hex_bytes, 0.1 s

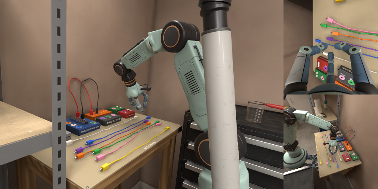R 18 260 989, 41 87 29, -74 50 -46, 22, tips 0 -19 146, 17 10 147, -17 10 147. Base. Camera 356, 1 19 98, 100 -8 0

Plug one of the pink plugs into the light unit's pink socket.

8A17BB8B68867E27B5D75800800800800800800800800800800800800
